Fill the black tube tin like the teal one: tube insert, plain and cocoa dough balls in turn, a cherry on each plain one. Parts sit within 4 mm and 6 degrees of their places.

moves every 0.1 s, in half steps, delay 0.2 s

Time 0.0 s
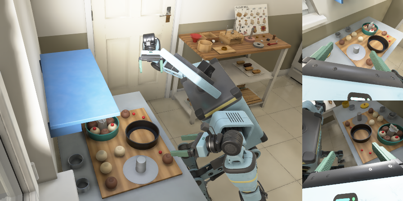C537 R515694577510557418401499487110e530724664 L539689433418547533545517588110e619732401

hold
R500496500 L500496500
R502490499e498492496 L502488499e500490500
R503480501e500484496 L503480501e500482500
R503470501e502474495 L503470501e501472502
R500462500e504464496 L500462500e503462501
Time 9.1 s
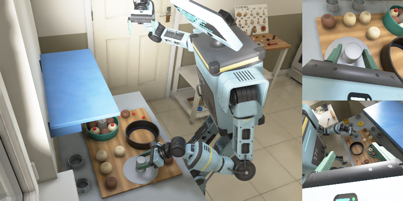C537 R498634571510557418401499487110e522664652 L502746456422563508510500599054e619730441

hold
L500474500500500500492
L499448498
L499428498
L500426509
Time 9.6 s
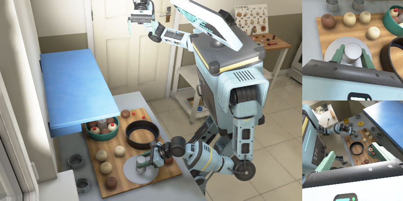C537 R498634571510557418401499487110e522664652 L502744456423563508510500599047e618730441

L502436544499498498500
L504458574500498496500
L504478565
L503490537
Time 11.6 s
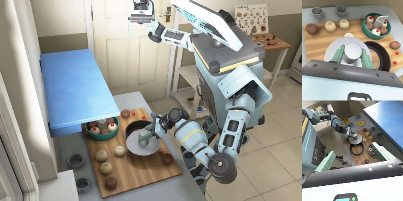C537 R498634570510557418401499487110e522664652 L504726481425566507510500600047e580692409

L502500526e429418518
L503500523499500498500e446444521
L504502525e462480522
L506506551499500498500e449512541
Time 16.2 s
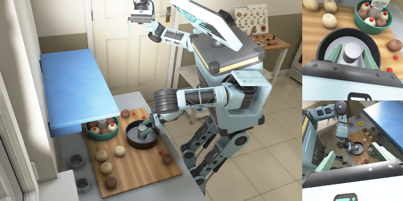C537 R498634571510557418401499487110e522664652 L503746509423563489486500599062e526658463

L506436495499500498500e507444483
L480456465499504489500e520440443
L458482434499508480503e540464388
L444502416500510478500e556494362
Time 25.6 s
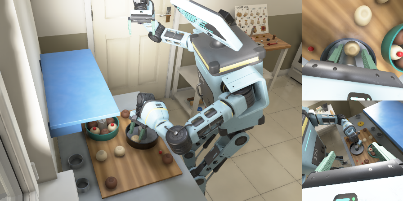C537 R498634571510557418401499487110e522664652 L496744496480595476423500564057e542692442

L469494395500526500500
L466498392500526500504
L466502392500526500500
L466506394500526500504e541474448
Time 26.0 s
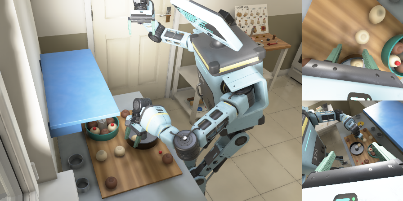C537 R498634570510557418401499487110e522664652 L490740477477595480434500575066e548686429

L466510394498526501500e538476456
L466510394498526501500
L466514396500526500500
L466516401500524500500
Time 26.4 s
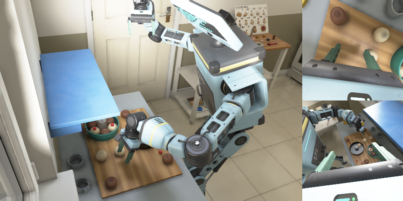C537 R499634571510557418401499487110e522664652 L482741454474595484450500586069e557681418

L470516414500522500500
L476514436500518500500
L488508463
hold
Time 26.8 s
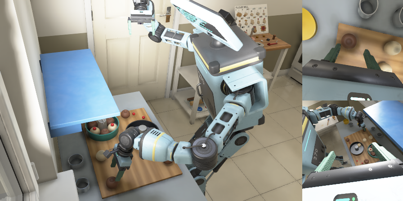C537 R498634570510557418401499487110e522664652 L475744434472595489465500594069e561679413

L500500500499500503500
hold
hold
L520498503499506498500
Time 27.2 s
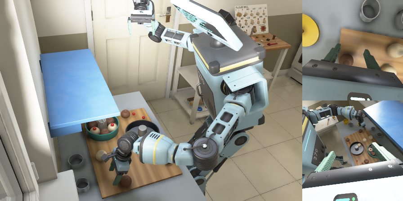C537 R498634571510557418401499487110e522664652 L474745432470595490468500595069e562679413

L541496506499512498500
L561496510500516500500
L571496511502518499500
L561500510502518499500
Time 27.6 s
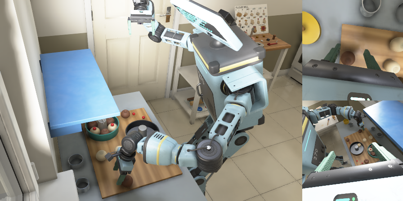C537 R498634571510557418401499487110e522664652 L480744433470595491473501596069e565679411

L543506505502514499500
L521506503
hold
hold
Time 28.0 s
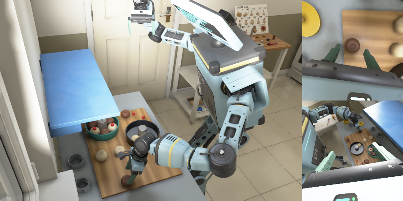C537 R499634571510557418401499487110e522664652 L492745434470595495484500599069e576677405

hold
L494524501e489504505
L487548500
L484552499
L487540497498500501500
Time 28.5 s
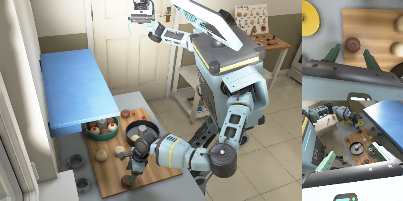C537 R499634571510557418401499487110e522664652 L492746434470595495484500599069e576677405

L495522498
hold
L500500500
L500500500500500500480
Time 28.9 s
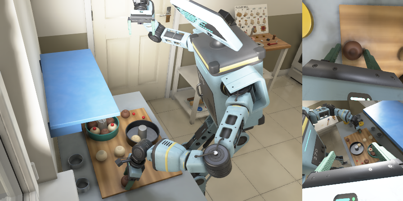C537 R498634571510557418401499487110e522664652 L489755434470595495484500599069e573681407

hold
hold
hold
hold
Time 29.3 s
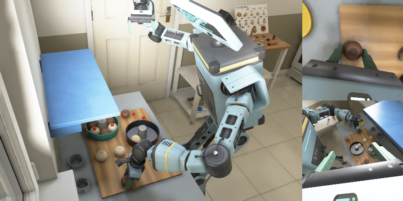C537 R498634571510557418401499487110e522664652 L489755434470595495484500599054e573681407

hold
hold
L499474512500504500500
L499450530500510500500
L498446559500514500500
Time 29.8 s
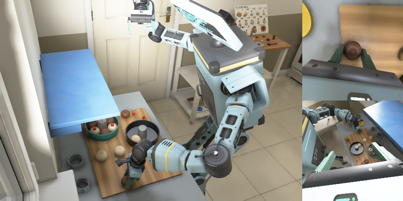C537 R498634571510557418401499487110e522664652 L489755434470595495484500599050e573681407

L500456585500518500500
L500466601500520500500
L499474604500520500500e458500523
L500482607502520499500e455502530
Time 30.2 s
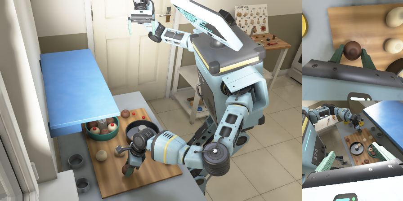C537 R499634571510557418401499487110e522664652 L489745446469595498494500600050e570679408

L502486606502520499500e453506535
L502490606500520500500
L502494606500518500500
L500492607500518500500
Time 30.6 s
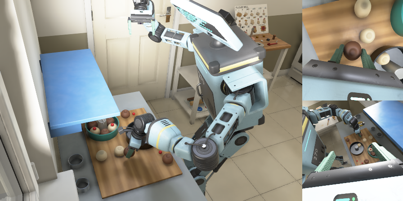C537 R499634571510557418401499487110e522664652 L489741468470595503509500600050e561680414

L501496609502520499500
L502500606502520499500
L503504604500520500500e453508562
L502506589500516500500e459506557
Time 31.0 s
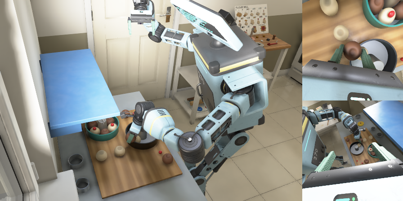C537 R498634571510557418401499487110e522664652 L490740491471595507523500597050e550683425

L500506567501512502500e471506544
L502506535e488506524
L499500512500502500500
hold
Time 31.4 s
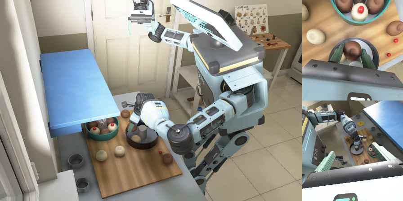C537 R498634571510557418401499487110e522664652 L490741510472595510535500594050e542685437

hold
L502516499
L502532499
L501538497
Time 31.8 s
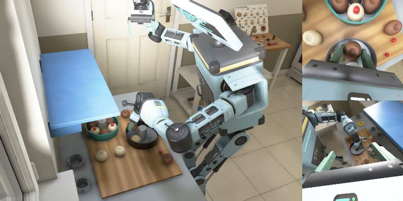C537 R498634570510557418401499487110e522664652 L490741512472595511536500593050e541685438

L499534498
L500532500
L501526502
L500522500
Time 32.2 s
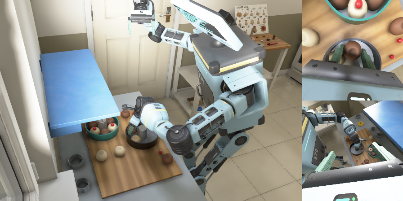C537 R498634571510557418401499487110e522664652 L490748512472595511536500593050e543689439

L500520500500500500506
L500512500
hold
hold
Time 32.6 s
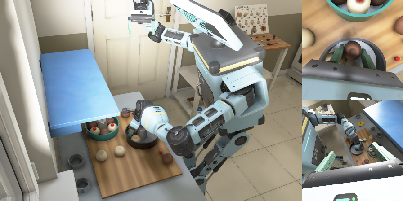C537 R498634571510557418401499487110e522664652 L490754512472595511536500593056e543691440

L499476498
L499450498
L496436496
L490442485500498500503
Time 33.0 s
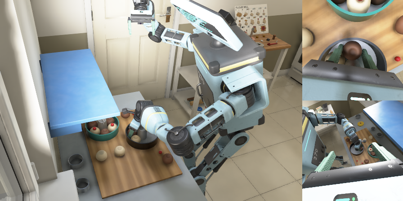C537 R498634571510557418401499487110e522664652 L490752512472595511536500593056e543691439

L469458457500494500500
L449478430500492500504
L439494414500490500500
L436502414500490500505
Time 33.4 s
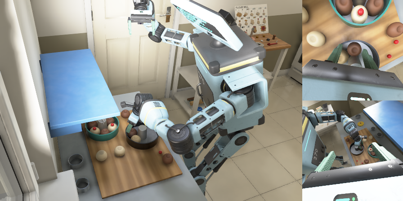C537 R499634571510557418401499487110e522664652 L487740507471595510534500594059e543685436

L437508415500490500500
L435510416500490500500e502488490
L435514416500490500500
L437516420498492501500
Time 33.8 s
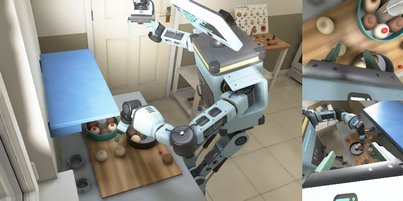C537 R498634571510557418401499487110e522664652 L474740489471595508527500596068e545682431

L449518434498492501500
L461518455500494500503
L478512475
hold
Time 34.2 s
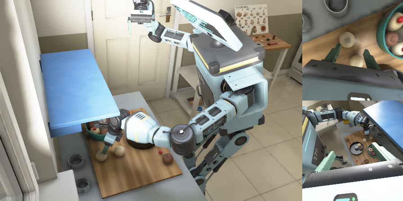C537 R498634570510557418401499487110e522664652 L460744473470595506521500598068e543681432

hold
hold
hold
hold
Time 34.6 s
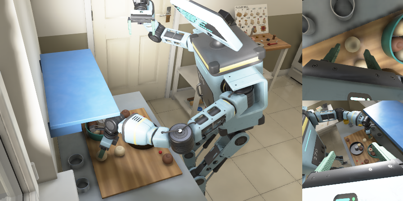C537 R498634571510557418401499487110e522664652 L458745469471595506519500598071e543682434

L492524502501498502500
L486548503
L486552503
L486538503
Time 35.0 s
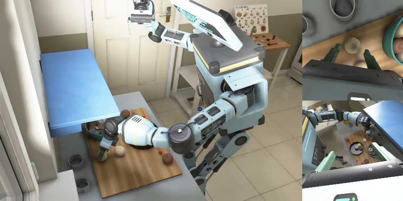C537 R499634571510557418401499487110e522664652 L457749470470595506519500598071e542682435

L494522501
L498508501
hold
L500500500500500500478
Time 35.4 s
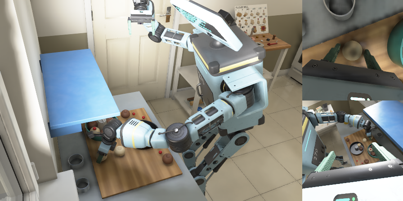C537 R498634571510557418401499487110e522664652 L454756470470595506519500598071e541686440

hold
hold
hold
hold
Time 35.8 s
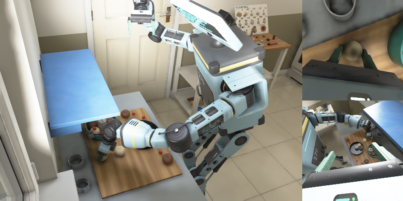C537 R498634571510557418401499487110e522664652 L454756470470595506519500598053e541686440

hold
hold
L506474508500510500500
L514450520500520500500
L528442537501530502500
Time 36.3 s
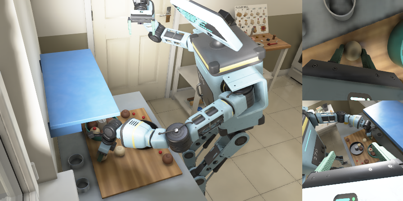C537 R498634571510557418401499487110e522664652 L454756470470595506519500598050e541686440

L542452553500536500500
L548458559500538500500
L549464562500540500500
L553472565500540500500
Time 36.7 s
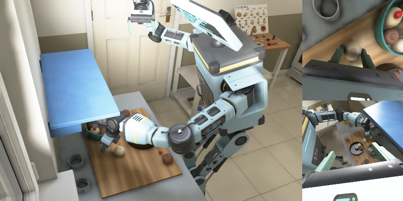C537 R499634571510557418401499487110e522664652 L460745477471595512538500592050e543682434

L553474565500538500500
L556476566501538497500
L556478566501540497500
L554484567500540500500
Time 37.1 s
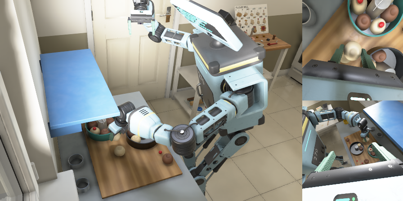C537 R498634571510557418401499487110e522664652 L472738491475595519563501577050e544681431

L555488569500538500500
L557492568500538500500e489496514
L557496568500538500500e488496517
L556504566502538499500
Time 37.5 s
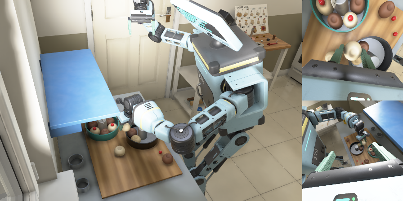C537 R498634571510557418401499487110e522664652 L484735505482595526583500556050e543680433

L554516562502538499500
L542532548500536500500
L530540532500530500500
L514528515500516500500
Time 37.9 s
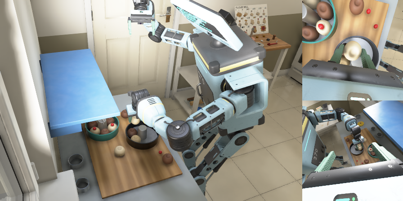C537 R498634571510557418401499487110e522664652 L496736519490595530595500530050e540681437

hold
hold
hold
L500516500
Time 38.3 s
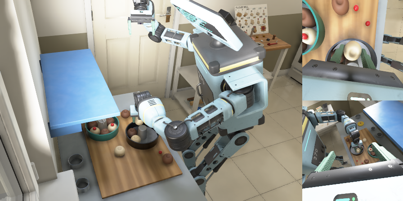C537 R498634571510557418401499487110e522664652 L500741524495595531599500516050e540684440

L500532500
L500538500500502500500
L500534500
L500530500
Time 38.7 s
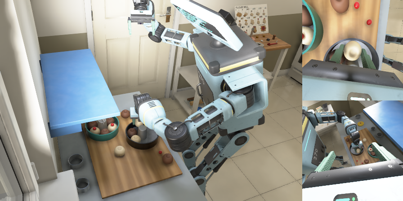C537 R498634571510557418401499487110e522664652 L500746524495595531599500516050e540686440

L500526500
L500522500
L500520500500500500506
L500512500
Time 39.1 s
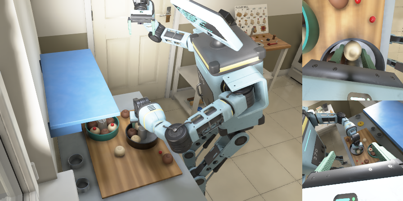C537 R498634571510557418401499487110e522664652 L500752524495595531599500516050e541689441

hold
hold
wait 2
L500476500
L500452500
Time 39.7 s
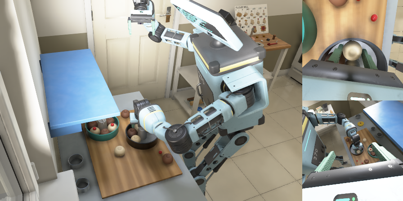C537 R498634571510557418401499487110e522664652 L500754524495595531599500516056e542690442

L498438501
L501438497499500498500
L510440484496496497500
L523448466495494498503
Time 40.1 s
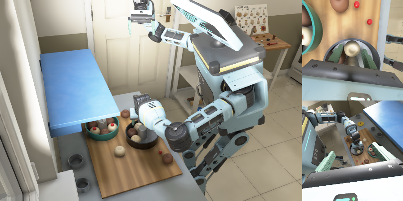C537 R499634571510557418401499487110e522664652 L500744524495595531599500516056e541686441

L541470443490492498500
L554492426488490495504
L560506416487488496500e544484435
L561510413487488496503e547484438
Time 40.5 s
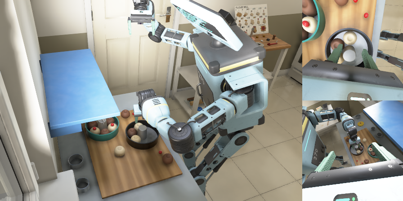C537 R498634571510557418401499487110e522664652 L506735515495597525598500521063e542681434

L560512416487488496500e551488441
L560514416486488494504e555490445
L560516416486488494500
L559518417487488496500
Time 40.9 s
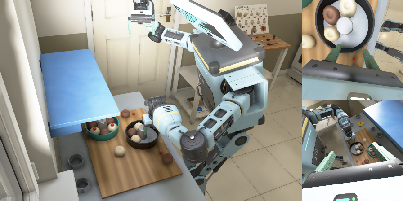C537 R498634571510557418401499487110e522664652 L519738496496599515595500530070e553678420

L560524416487488496500
L559524421488488495500
L550522434488490495500
L536518451491492496500
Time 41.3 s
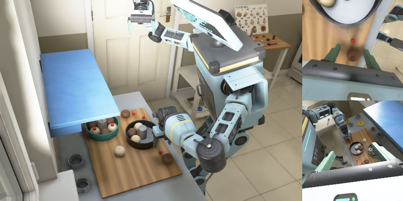C537 R498634571510557418401499487110e522664652 L532742478498600505592500538070e567676409

L518510473
hold
L500500500
hold
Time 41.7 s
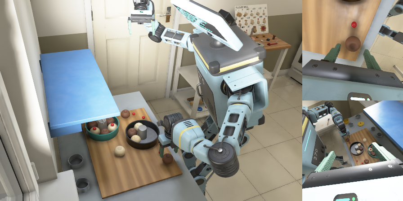C537 R499634571510557418401499487110e522664652 L539745469500600500590500543070e576675404

L500504500
L500526500
L500548500
L501552502e493516508
L501542502
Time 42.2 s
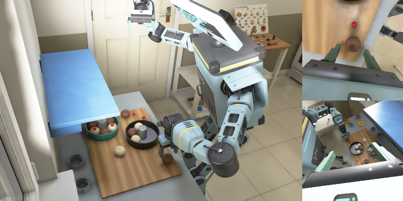C537 R499634571510557418401499487110e522664652 L539747469500600500590500543070e576676404

L500522500
hold
L500500500
L500500500498500501479
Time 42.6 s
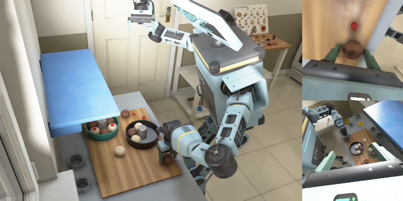C537 R498634571510557418401499487110e522664652 L539756469501600500590499543070e575679405

hold
hold
hold
hold
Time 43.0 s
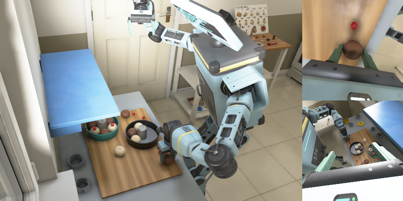C537 R498634571510557418401499487110e522664652 L539756469500600499590500543055e575679405

hold
hold
L494474505502498499500
L485448514502496499500
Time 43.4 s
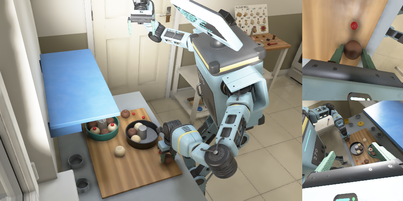C537 R498634571510557418401499487110e522664652 L539756469500600499590500543050e575679405

L466438531500492500500
L449446550500490500500
L435458562500488500500
L429472567500488500500
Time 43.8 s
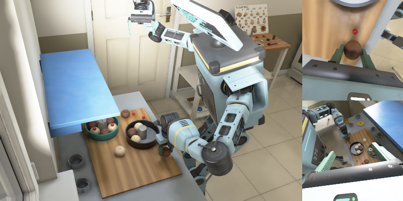C537 R499634570510557418401499487110e522664652 L534746474500600500589500546049e572677407

L428484570500488500500e420504563
L431494568500490500500e426504567
L441502557500492500500
L455508543500494500500
